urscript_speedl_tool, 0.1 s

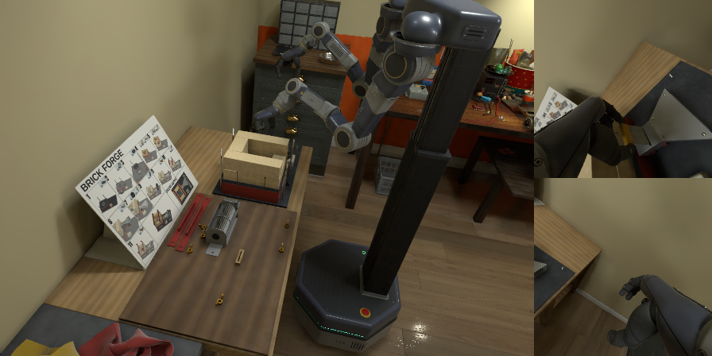R 140 569 1566, 0 100 0, -98 0 21, 64, tips 15 7 125, 24 86 125, 6 86 125, -10 40 66, -21 39 59. L 33 708 1234, -5 97 -24, 98 0 -21, 22, tips 15 -21 125, 15 -72 125, 6 -45 63, -10 -42 56, -22 -41 51. Base. Camera 832, 5 59 80, 100 -8 0

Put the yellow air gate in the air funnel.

speedl(in_tool([0.000, 0.000, 0.000, 0.00, 0.00, 0.00]), a=5) # right
rq_move(85) # right
set_thumb([0.000, 0.000, 0.000]) # right
set_index([0.000, 0.000, 0.000]) # right
set_middle([0.000, 0.000, 0.000]) # right
set_ring([0.000, 0.000, 0.000]) # right
set_little([0.000, 0.000, 0.000]) # right
speedl(in_tool([-0.002, 0.009, 0.000, 0.04, -0.18, -0.10]), a=5) # left
rq_move(237) # left
set_thumb([0.000, 0.000, 0.000]) # left
set_index([0.000, 0.000, 0.000]) # left
set_middle([0.000, 0.000, 0.000]) # left
set_ring([0.000, 0.000, 0.000]) # left
set_little([0.000, 0.000, 0.000]) # left
set_base([0.000, 0.000, 0.00])
